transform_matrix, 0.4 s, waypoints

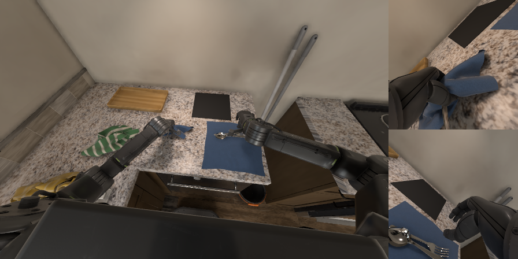R 536 -166 1052, 34 0 -94, 94 0 34, 25, tips 12 21 105, 18 58 105, 3 58 105, -11 59 102, -23 60 92. L 533 174 930, 0 1 -100, -100 -1 0, 0, tips 11 -38 103, 18 -47 106, 3 -46 106, -11 -42 102, -23 -49 91. Base. Head 6 54. Camera 126 7 1541, 58 6 -81, 10 -100 0
right matrix: -0.002 0.940 0.341 0.536 1.000 0.003 -0.003 -0.166 -0.004 0.341 -0.940 1.052; gripper: 0.025; thumb: 0.012 0.021 0.105; index: 0.018 0.058 0.105; middle: 0.003 0.058 0.105; ring: -0.011 0.059 0.102; little: -0.023 0.060 0.092
left matrix: 0.007 -1.000 0.002 0.533 -1.000 -0.007 0.007 0.174 -0.007 -0.002 -1.000 0.930; gripper: 0.000; thumb: 0.011 -0.038 0.103; index: 0.018 -0.047 0.106; middle: 0.003 -0.046 0.106; ring: -0.011 -0.042 0.102; little: -0.023 -0.049 0.091
base: 0.000 0.000 0.000
head: 0.100 0.948

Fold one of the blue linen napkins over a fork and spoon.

right thumb: 0.013 0.021 0.105; index: 0.018 0.057 0.105; little: -0.023 0.059 0.092
left matrix: 0.008 -1.000 0.001 0.533 -1.000 -0.007 0.007 0.174 -0.007 -0.001 -1.000 0.930; thumb: 0.015 -0.050 0.098; index: 0.017 -0.036 0.102; middle: 0.003 -0.041 0.103; ring: -0.010 -0.041 0.101
